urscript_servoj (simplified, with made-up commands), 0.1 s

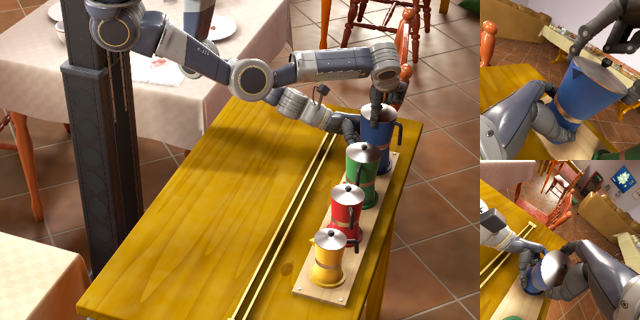R joints -18 69 -31 24 62 -72 -64, 588 139 164, -1 0 -100, 2 100 0, 81, tips 16 2 124, 24 98 125, 6 98 126, -10 43 56, -22 41 51. L joints -14 1 2 76 -61 -23 139, 582 150 51, 75 -46 -48, -52 -85 0, 76, tips 15 3 124, 24 -88 126, 7 -88 125, -10 -40 66, -22 -40 59. Torso joints 643. Base. Camera 827 -1453 1159, -29 76 -59, 93 36 0
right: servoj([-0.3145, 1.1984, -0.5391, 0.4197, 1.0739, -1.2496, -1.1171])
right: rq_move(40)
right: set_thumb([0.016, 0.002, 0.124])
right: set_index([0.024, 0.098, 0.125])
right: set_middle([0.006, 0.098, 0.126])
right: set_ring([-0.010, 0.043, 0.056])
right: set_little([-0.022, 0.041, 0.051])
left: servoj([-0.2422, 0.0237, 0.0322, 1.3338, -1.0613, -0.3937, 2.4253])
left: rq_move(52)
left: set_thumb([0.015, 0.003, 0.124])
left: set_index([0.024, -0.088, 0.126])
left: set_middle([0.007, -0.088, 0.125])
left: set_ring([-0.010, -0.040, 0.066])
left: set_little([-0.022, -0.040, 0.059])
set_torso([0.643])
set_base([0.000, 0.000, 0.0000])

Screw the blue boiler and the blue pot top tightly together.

right: servoj([-0.2749, 1.1248, -0.5655, 0.5917, 1.0019, -1.2078, -0.9047])
right: rq_move(79)
right: set_thumb([0.019, 0.049, 0.115])
right: set_index([0.022, 0.071, 0.126])
right: set_middle([0.006, 0.073, 0.123])
right: set_little([-0.021, 0.041, 0.051])
left: servoj([-0.2425, 0.0226, 0.0316, 1.3338, -1.0624, -0.3924, 2.4271])
left: rq_move(57)
left: set_index([0.024, -0.084, 0.126])
left: set_middle([0.007, -0.089, 0.125])
left: set_ring([-0.009, -0.040, 0.065])
left: set_little([-0.021, -0.040, 0.059])
set_base([0.000, 0.000, 0.0002])
